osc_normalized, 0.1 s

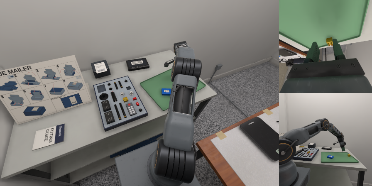R 550 -396 90, -6 -31 -95, 99 -10 -3, 41. Base. Head -21 50. Camera 11 138 672, 60 -23 -77, -36 -93 0

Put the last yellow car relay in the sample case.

[0.004, -0.131, -0.013, -0.011, -0.003, 0.068, 0.13, 0.000, 0.000, 0.000, 0.000, 0.000]
